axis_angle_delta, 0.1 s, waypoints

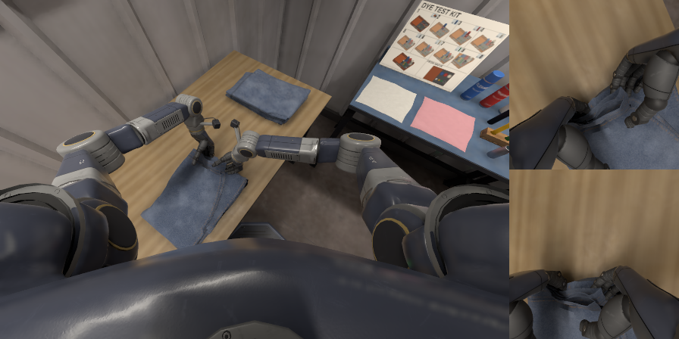R 405 149 885, -16 85 -51, 37 -42 -83, 49, tips 15 15 124, 21 79 126, 4 79 125, -13 79 122, -27 81 110. L 422 222 884, -78 24 -59, -50 34 80, 96, tips 15 12 123, 21 -96 127, 4 -106 126, -13 -107 121, -28 -105 102. Base. Head 0 66. Camera 94 1 1537, 41 0 -91, 0 -100 0

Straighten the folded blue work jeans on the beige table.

right position: -0.2 0.3 -0.2; rotation: -0.63 -0.77 -0.07 0.7; gripper: 4.9; thumb: 0.0 -0.1 0.0; index: 0.0 0.0 0.0; middle: 0.0 0.0 0.0; ring: 0.0 -0.1 0.0; little: 0.0 0.0 0.0
left position: 0.0 -0.1 0.0; rotation: -0.16 -0.58 -0.80 0.4; thumb: 0.0 0.0 0.0; index: 0.0 0.0 0.0; middle: 0.0 0.0 0.0; ring: 0.0 0.0 0.0; little: 0.0 0.0 0.0
base: 0.0 0.0 0.0
head: -0.4 -0.7
